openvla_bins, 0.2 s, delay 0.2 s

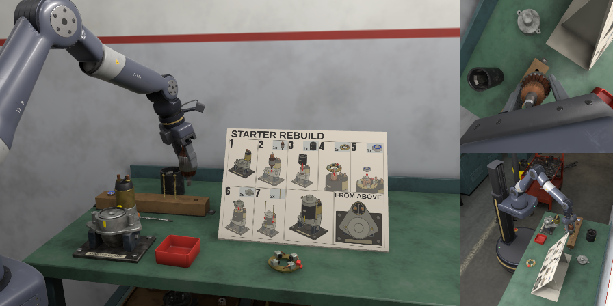R -122 22 1138, 26 86 44, 62 20 -76, 51. Camera 495, -2 -96 -27

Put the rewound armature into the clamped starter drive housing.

107 115 100 128 123 127 95
